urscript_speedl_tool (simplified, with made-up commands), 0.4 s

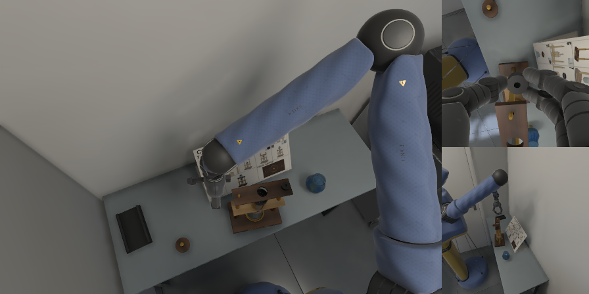R -30 966 315, -1 100 0, -5 0 100, 19, tips 0 -21 176, 15 20 178, -15 21 178. Base. Camera 1342, -1 89 46, 100 1 0

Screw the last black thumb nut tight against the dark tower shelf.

speedl(in_tool([-0.164, -0.017, -0.042, -0.01, -0.02, -0.65]), a=5)
rq_move(247)
set_thumb([0.000, 0.000, 0.000])
set_index([0.000, 0.002, 0.002])
set_middle([0.000, 0.002, 0.000])
set_base([0.000, 0.000, 0.000])
